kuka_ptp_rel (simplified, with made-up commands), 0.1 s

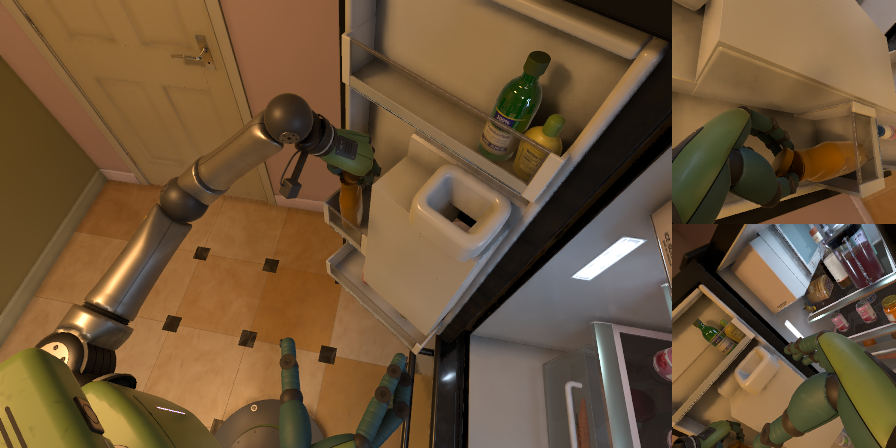R joints 3 130 71 137 -94 80 -10, 342 -135 1495, 81 56 -17, 57 -82 1, 96, tips 15 -12 123, 21 106 124, 4 106 125, -13 107 122, -28 104 102. L joints 94 23 -48 77 67 -98 -18, 637 122 1304, 27 27 -92, -56 82 8, 24, tips 13 -28 124, 24 -67 125, 6 -68 125, -10 -43 57, -22 -41 51. Camera 285 -195 1901, 36 37 -86, 69 -72 -2

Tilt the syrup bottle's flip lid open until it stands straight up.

L: PTP_REL {A1 0.06, A2 -0.14, A3 -0.04, A4 -0.20, A5 -0.06, A6 0.05, A7 -0.04}
L: GRIP(9.5)
L: SET_thumb({thumb_x -1.1, thumb_y 1.2, thumb_z 1.2})
